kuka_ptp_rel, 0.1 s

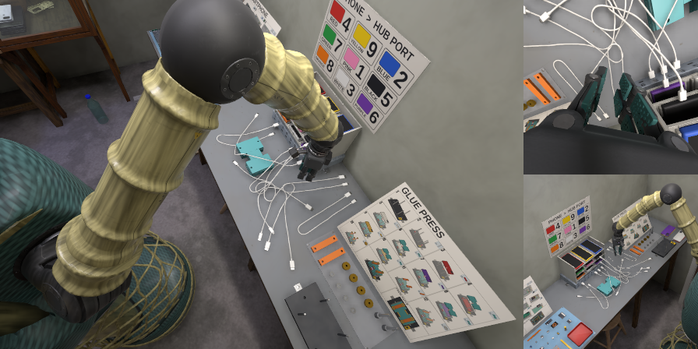R joints 146 10 -16 107 2 -38 48, 689 -427 161, 0 0 -100, 92 39 0, 24. Torso joints 653. Base. Camera 191 -501 943, 44 21 -87, 59 -80 10

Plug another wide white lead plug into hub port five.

PTP_REL {A1 -1.68, A2 0.43, A3 -1.04, A4 0.73, A5 1.38, A6 2.55, A7 2.48}
